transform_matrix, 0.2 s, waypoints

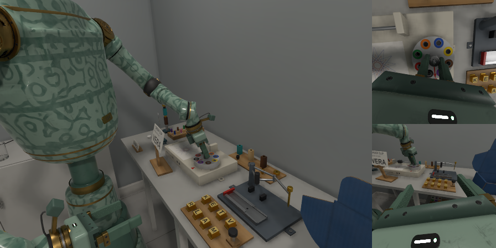R 297 -256 175, 65 76 -8, 75 -61 25, 110. L 445 186 97, 28 12 -95, 37 -93 -1, 23. Base. Camera 543 -630 543, -19 92 -35, 98 18 -8
right matrix: -0.144 0.749 0.646 0.297 0.222 -0.612 0.759 -0.256 0.964 0.253 -0.078 0.175; gripper: 0.110
left matrix: 0.883 0.373 0.283 0.445 0.354 -0.928 0.120 0.186 0.307 -0.006 -0.952 0.097; gripper: 0.023
base: 0.000 0.000 0.000

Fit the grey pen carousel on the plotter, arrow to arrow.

right matrix: -0.144 0.749 0.646 0.298 0.222 -0.612 0.759 -0.256 0.964 0.252 -0.079 0.175
left matrix: 0.880 0.381 0.283 0.444 0.361 -0.924 0.122 0.187 0.308 -0.005 -0.951 0.090; gripper: 0.036
base: 0.000 0.000 -0.001
